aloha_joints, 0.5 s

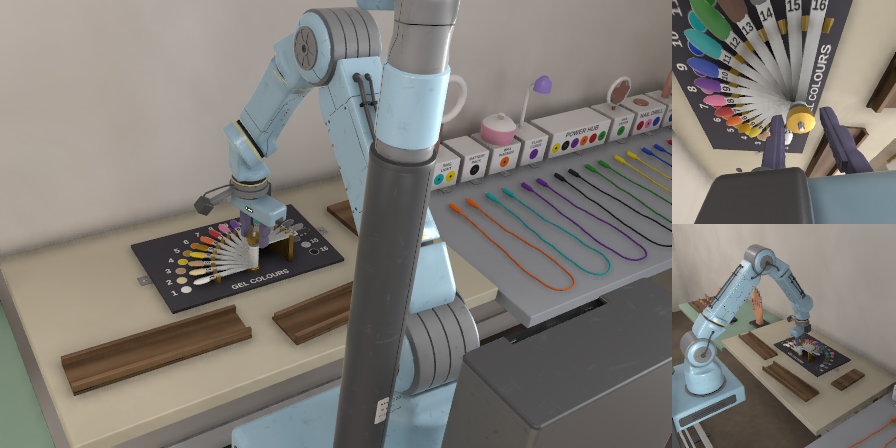R joints 5 39 6 106 -17 41 67, 565 -3 890, 0 0 -100, -96 -30 0, 36. Torso joints 524. Base. Camera -444 513 1679, 68 -48 -56, -53 -84 8
[0.080, 0.688, 0.101, 1.844, -0.290, 0.709, 1.174, 0.50, 0.524, 0.000, 0.000, 0.000]

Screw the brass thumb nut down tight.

[0.237, 0.696, 0.354, 1.889, -0.581, 0.724, 0.336, 0.50, 0.524, 0.000, 0.000, 0.000]
